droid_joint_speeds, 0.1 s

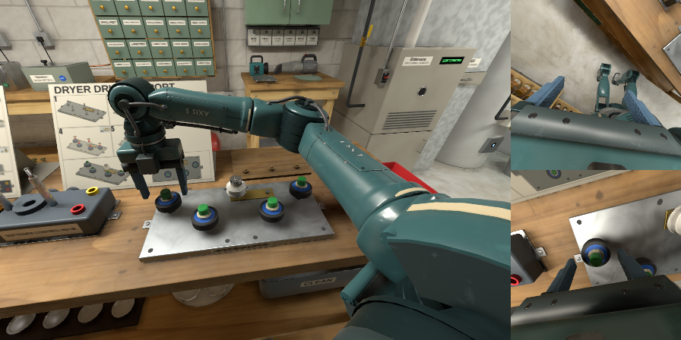R joints 94 24 -82 82 -88 100 -94, 512 -99 79, -1 0 -100, -47 -88 0, 76. L joints -6 131 44 106 141 -104 42, 310 271 302, 0 1 -100, 0 -100 -1, 110. Torso joints 256. Base. Head -37 34. Camera 100 -53 382, 66 -49 -56, -60 -80 0

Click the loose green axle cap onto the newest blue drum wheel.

[0.05, -0.01, 0.02, -0.02, 0.03, 0.05, 0.00, 0.31, 0.00, 0.00, 0.00, 0.00, 0.00, 0.00, 0.00, 0.00, 0.000, 0.000, 0.000, 0.00, 0.00, 0.00]
